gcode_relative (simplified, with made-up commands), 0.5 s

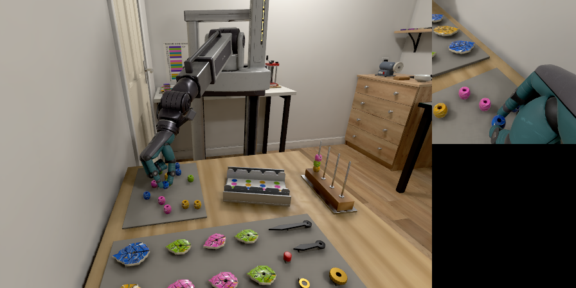R 737 -168 40, 31 28 -91, 66 -75 -1, 0, tips 15 35 122, 16 62 122, 7 33 80, -8 29 72, -16 30 63. Camera 1247 -14 372, -92 -3 -40, -2 100 -2

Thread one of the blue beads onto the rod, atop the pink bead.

G91 G1 X-13.8 Y92.7 Z48.8 A3.2 B4.9 C-6.2 S0.0
M100 (middle) 0.1 -1.9 -6.3
M100 (ring) 0.3 -1.6 -5.2
M100 (little) -0.2 0.7 -3.3
